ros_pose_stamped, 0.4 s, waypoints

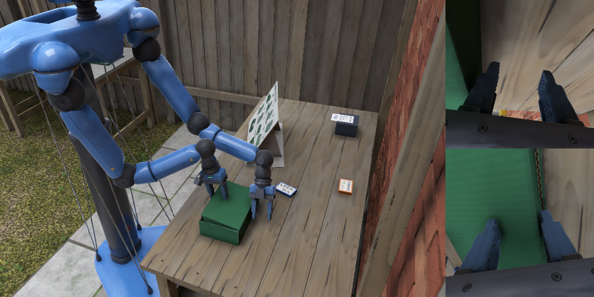R 474 20 100, 19 1 -98, -98 -4 -19, 51. L 657 21 53, 16 -49 -86, 99 12 12, 50. Base. Camera 968 -911 1057, -37 74 -57, 91 42 -4
right_pose: {position: {x: 0.4743, y: 0.0200, z: 0.1004}, orientation: {x: -0.720, y: 0.687, z: -0.067, w: 0.070}}
right_gripper: {position: 0.0507}
left_pose: {position: {x: 0.6573, y: 0.0207, z: 0.0528}, orientation: {x: 0.651, y: 0.711, z: -0.130, w: 0.231}}
left_gripper: {position: 0.0495}
base: {forward: 0.0000, left: 0.0000, turn_left: 0.000}

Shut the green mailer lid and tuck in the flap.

right_pose: {position: {x: 0.4704, y: 0.0204, z: 0.0879}, orientation: {x: -0.723, y: 0.690, z: -0.027, w: 0.029}}
right_gripper: {position: 0.0625}
left_pose: {position: {x: 0.6575, y: 0.0207, z: 0.0529}, orientation: {x: 0.651, y: 0.711, z: -0.130, w: 0.231}}
base: {forward: 0.0000, left: 0.0001, turn_left: 0.000}
